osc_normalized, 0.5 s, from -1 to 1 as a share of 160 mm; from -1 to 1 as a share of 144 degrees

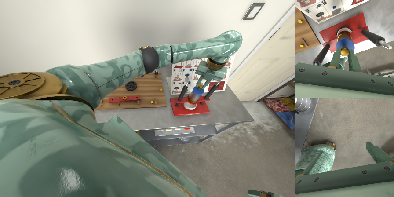R 351 -449 753, 0 0 -100, 0 -100 0, 110. L 567 59 1007, 1 0 -100, 17 -99 1, 20. Base. Head 40 55. Camera 112 46 1391, 44 37 -82, 64 -77 0

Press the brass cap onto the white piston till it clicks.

[0.000, 0.000, 0.000, 0.000, 0.000, 0.000, -1.00, -0.001, -0.003, -0.056, 0.000, 0.000, 0.000, 0.83, 0.000, 0.000, 0.000, 0.000, 0.000]
